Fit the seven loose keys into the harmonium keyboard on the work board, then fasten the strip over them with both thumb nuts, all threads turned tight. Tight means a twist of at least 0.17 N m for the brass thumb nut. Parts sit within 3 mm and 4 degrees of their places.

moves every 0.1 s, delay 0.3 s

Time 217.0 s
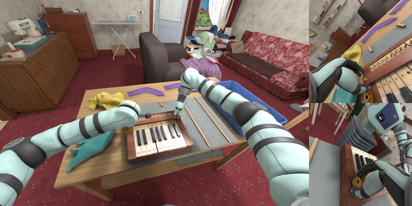C543 R538615351499600500449500414031t512518604i520561606m505561605e584569310 L473616335500600501548500412031t513482605i520439606m505439605e417581280 E488533

R499498497500502500500i500494500m500495500 L500498497500501500500t500493500i500507500m500505500
R500498498500503500500t500504500m500496500 L500498498500503500500t500499500i500502500m500501500
R500498499500506500500t501503499i500497499m500499499 L499498499500506500500t500492498i500505499m500504499
R500498499500510500500t502513497i499493498m500495498 L499499499500510500500t500499500i500501500m500502500
R499498498500522500500t503522493i498489496m500491496 L499499499500521500500t500495498i500504499m500502499
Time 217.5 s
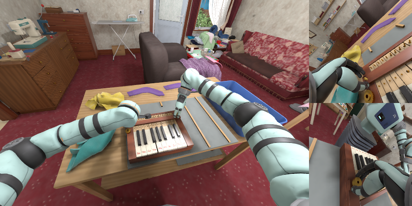C543 R538616350500600500447500415021t512521604i520555606m505556605e584569309 L473615334500600500546500411019t513476605i520445606m505444605e417581280 E488533

R499499497500541500500t503524491i498487495m499489495 L500498498500539500500t500502500i500499500m500501500
R500498497500554500500t504525489i498487495 L499498498500550500500
R500498498501557500500t505526490i498486496m499489496 L499498499500553499500
R499498498501557500500t506524491i498487496 L499498499500554499500t500502501
R499498498501558501500t505522492m500490497 L498498500500554499500
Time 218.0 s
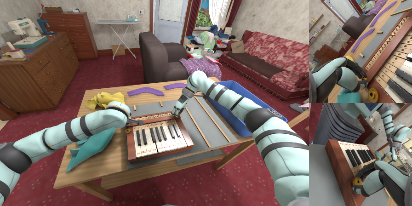C543 R538616350501600500414500449016t511524604i520553605m505553604e593571305 L473616334499600500502500400013t513472604i520448605m505446605e410581276 E488533

R499498499501558501500t505519494i497490496m501492497 L498498501500554499500e499498501
R499499498501557501500t504514496i497492497m501494498 L499498501500554498500
R499499498501557501500t503509497i498494498m501496498 L500498500499554498500
R499499498500557501500t502507498i499495499m500497499 L501498500499554499500
R498498498501558501500t502506499 L501498499500554499500
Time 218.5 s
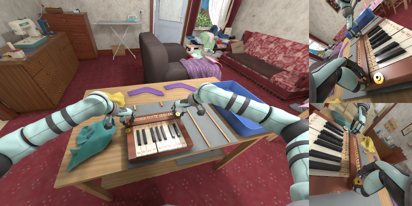C543 R538616351502600500416502554016t512525604i521553605m505554605e612568292 L473616335499600500416499446016t513475605i520447605m505447605e401578272 E488533

R499498499501559500500t503510498i498492498m500494498 L501498499500554499500
R499499499501558500500t503515496i498490497m500492497 L501498498500554500500
R498499499501558499500 L501497498500554501500
R498498499501545499500t503514496m500494498 L501497498500542501500
R498497499501521498500t503512496 L501497498500520501500
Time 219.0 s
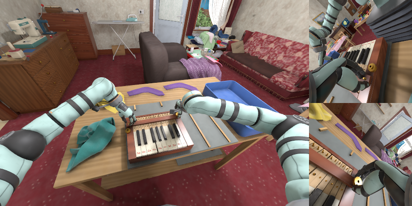C543 R538616350499600499509502600017t512524604i521554606m505554605e607569296 L473616335501600500410501544016t513475605i520447605m505447605e417575282 E488533

Ri498492497
Rt503509498i498493498m500496499
R499498498500500500500t503507498i498494498m500497499
Rt503510498i498493498m500495499
Rt503511497i498492497m500494498
